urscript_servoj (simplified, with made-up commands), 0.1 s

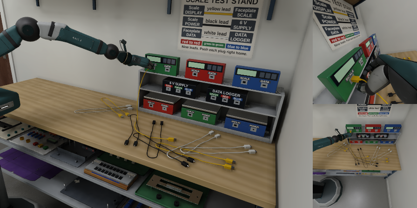R joints -48 50 62 2 70, 591 654 303, 1 86 -51, 100 -1 0, 16, tips 15 25 124, 15 70 126, 6 42 70. Torso joints 638. Base. Camera 1155 -463 584, -38 85 -37, 90 43 5
servoj([-0.8447, 0.8681, 1.0815, 0.0361, 1.2294])
rq_move(213)
set_thumb([0.015, 0.025, 0.124])
set_index([0.015, 0.070, 0.126])
set_middle([0.006, 0.042, 0.070])
set_torso([0.638])
set_base([0.000, 0.000, 0.0000])

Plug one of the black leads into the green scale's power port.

servoj([-0.8258, 0.7769, 1.2181, -0.0024, 1.2238])
rq_move(212)
set_index([0.015, 0.070, 0.125])
set_middle([0.006, 0.042, 0.072])
